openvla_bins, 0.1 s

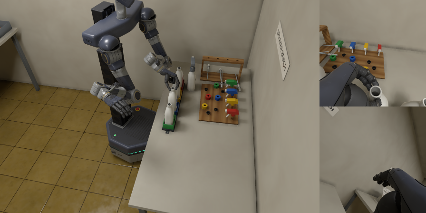R -175 40 1413, 56 83 7, 44 -22 -87, 96, tips 15 -12 123, 21 106 124, 4 106 125, -13 107 122, -28 104 102. L 85 -116 1703, 14 98 10, -98 16 -14, 21, tips 14 -28 124, 24 -64 125, 6 -64 125, -10 -43 56, -22 -42 51. Base. Camera 1331, -3 -71 -71

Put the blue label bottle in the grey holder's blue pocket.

128 128 128 128 128 128 255 128 128 128 128 128 128 128 128 128 128 128 128 128 128 128 128 131 132 128 128 128 16 128 128 128 128 128 128 128 128 128 128 128 128 128 128 128 128 128 128
